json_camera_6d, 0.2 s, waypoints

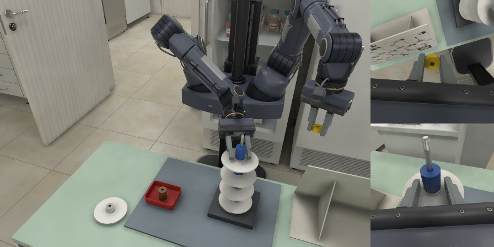R 165 95 898, 2 83 -55, -100 2 -1, 43. L 355 13 800, 2 83 56, -72 -38 58, 25. Base. Camera 824, -2 -83 -56
{"right": {"position": [0.165, 0.095, 0.898], "rotation": [-0.004, -0.551, -0.834, -1.000, 0.023, -0.010], "gripper": 0.043}, "left": {"position": [0.355, 0.013, 0.800], "rotation": [-0.691, 0.418, -0.590, -0.723, -0.379, 0.578], "gripper": 0.025}, "base": [0.000, 0.000, 0.000]}

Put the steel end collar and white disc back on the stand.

{"right": {"position": [0.165, 0.080, 0.909], "rotation": [-0.004, -0.552, -0.834, -1.000, 0.024, -0.010], "gripper": 0.043}, "left": {"position": [0.355, 0.013, 0.800], "rotation": [-0.691, 0.418, -0.590, -0.723, -0.378, 0.579], "gripper": 0.000}, "base": [0.000, 0.000, 0.000]}
